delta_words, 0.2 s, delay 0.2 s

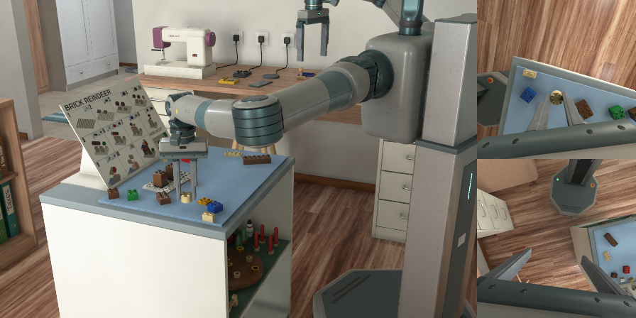R 269 355 1970, 0 100 0, -72 0 -70, 128. L -157 630 1348, 0 100 1, -100 0 -2, 30. Camera 685, -1 36 93, 100 2 0

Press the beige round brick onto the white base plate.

R away 1 tipaway 0 L left 26 up 41 away 102 cw 9 close 29
